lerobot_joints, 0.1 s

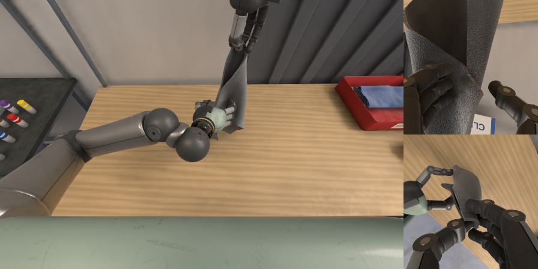R joints 152 13 -129 96 -63 52 -161, 520 -93 1292, 10 -1 -100, 84 -54 9, 0, tips 0 -5 143, 23 2 145, 0 12 148, -23 2 144. L joints 51 23 -69 133 -49 -88 20, 500 -54 1099, 86 -32 -40, 35 94 0, 47, tips 0 33 145, 23 -32 146, 0 -32 147, -23 -32 147. Torso joints 796. Base. Head 0 57. Camera 124 0 1509, 54 0 -84, 0 -100 0
{"right_j1.pos": 152.4, "right_j2.pos": 12.5, "right_j3.pos": -129.3, "right_j4.pos": 96.1, "right_j5.pos": -62.7, "right_j6.pos": 51.8, "right_j7.pos": -160.8, "right_grip.pos": 0, "right_thumb_x.pos": 0.0, "right_thumb_y.pos": -4.9, "right_thumb_z.pos": 142.7, "right_index_x.pos": 23.0, "right_index_y.pos": 2.4, "right_index_z.pos": 144.7, "right_middle_x.pos": 0.0, "right_middle_y.pos": 12.2, "right_middle_z.pos": 148.2, "right_ring_x.pos": -23.0, "right_ring_y.pos": 2.0, "right_ring_z.pos": 144.3, "left_j1.pos": 50.7, "left_j2.pos": 23.4, "left_j3.pos": -68.7, "left_j4.pos": 133.1, "left_j5.pos": -48.8, "left_j6.pos": -88.3, "left_j7.pos": 19.8, "left_grip.pos": 38, "left_thumb_x.pos": 0.0, "left_thumb_y.pos": 33.3, "left_thumb_z.pos": 145.0, "left_index_x.pos": 23.0, "left_index_y.pos": -31.7, "left_index_z.pos": 146.5, "left_middle_x.pos": 0.0, "left_middle_y.pos": -31.9, "left_middle_z.pos": 146.8, "left_ring_x.pos": -23.0, "left_ring_y.pos": -31.5, "left_ring_z.pos": 146.6, "t1.pos": 796.0, "forward.pos": 0.0, "left.pos": 0.0, "turn_left.pos": 0.0, "pan.pos": 0.0, "tilt.pos": 57.3}

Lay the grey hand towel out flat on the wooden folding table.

{"right_j1.pos": 152.4, "right_j2.pos": 12.5, "right_j3.pos": -129.3, "right_j4.pos": 96.1, "right_j5.pos": -62.7, "right_j6.pos": 51.8, "right_j7.pos": -160.8, "right_grip.pos": 0, "right_thumb_x.pos": 0.0, "right_thumb_y.pos": 1.0, "right_thumb_z.pos": 140.0, "right_index_x.pos": 23.0, "right_index_y.pos": 3.0, "right_index_z.pos": 144.7, "right_middle_x.pos": 0.0, "right_middle_y.pos": 1.9, "right_middle_z.pos": 144.0, "right_ring_x.pos": -23.0, "right_ring_y.pos": 2.0, "right_ring_z.pos": 144.3, "left_j1.pos": 50.6, "left_j2.pos": 23.3, "left_j3.pos": -68.7, "left_j4.pos": 133.1, "left_j5.pos": -48.8, "left_j6.pos": -88.4, "left_j7.pos": 19.8, "left_grip.pos": 38, "left_thumb_x.pos": 0.0, "left_thumb_y.pos": 33.6, "left_thumb_z.pos": 144.5, "left_index_x.pos": 23.0, "left_index_y.pos": -31.8, "left_index_z.pos": 146.4, "left_middle_x.pos": 0.0, "left_middle_y.pos": -32.2, "left_middle_z.pos": 146.6, "left_ring_x.pos": -23.0, "left_ring_y.pos": -31.6, "left_ring_z.pos": 146.5, "t1.pos": 796.1, "forward.pos": 0.1, "left.pos": 0.0, "turn_left.pos": 0.0, "pan.pos": 0.0, "tilt.pos": 57.3}
